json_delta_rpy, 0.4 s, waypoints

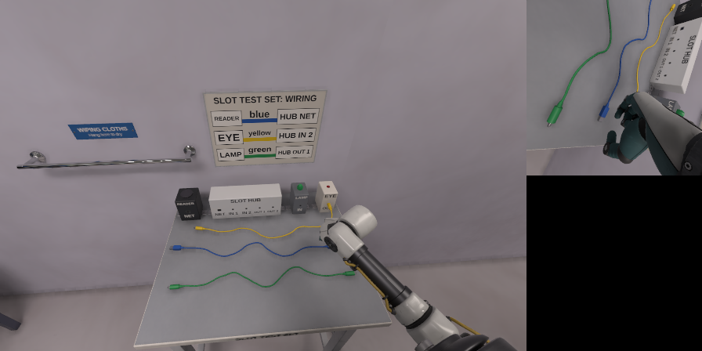R 390 -446 63, 9 -63 -77, 64 63 -45, 14, tips 17 26 106, 17 67 108, 7 44 74, -10 40 66, -21 39 59. Base. Camera 74 -36 706, 73 -29 -62, -37 -93 0

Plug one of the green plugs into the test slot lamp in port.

{"arm": {"position": {"x": -38.2, "y": 12.4, "z": -1.4}, "rotation": {"roll": 0.8, "pitch": -9.7, "yaw": -26.4}, "index": {"index_x": 0.0, "index_y": 0.1, "index_z": 0.0}, "middle": {"middle_x": 0.0, "middle_y": 0.0, "middle_z": 0.1}, "ring": {"ring_x": 0.0, "ring_y": 0.1, "ring_z": 0.2}, "little": {"little_x": 0.0, "little_y": 0.1, "little_z": -0.2}}}
